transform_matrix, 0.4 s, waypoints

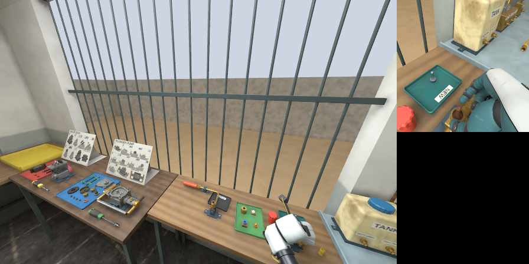R 472 -474 98, 49 -6 -87, -13 -99 0, 16, tips 15 25 124, 15 69 126, 7 43 74, -10 41 66, -21 39 60. Base. Camera 88 -11 735, 94 -7 -35, -7 -100 0
matrix: 0.865 -0.126 0.486 0.472 -0.109 -0.992 -0.064 -0.474 0.490 0.002 -0.871 0.098; gripper: 0.016; thumb: 0.015 0.025 0.124; index: 0.015 0.069 0.126; middle: 0.007 0.043 0.074; ring: -0.010 0.041 0.066; little: -0.021 0.039 0.060
base: 0.000 0.000 0.000

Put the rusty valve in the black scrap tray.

matrix: 0.865 -0.126 0.486 0.472 -0.109 -0.992 -0.064 -0.475 0.491 0.002 -0.871 0.098; gripper: 0.006; thumb: 0.015 0.031 0.124; index: 0.016 0.059 0.126; middle: 0.007 0.044 0.074
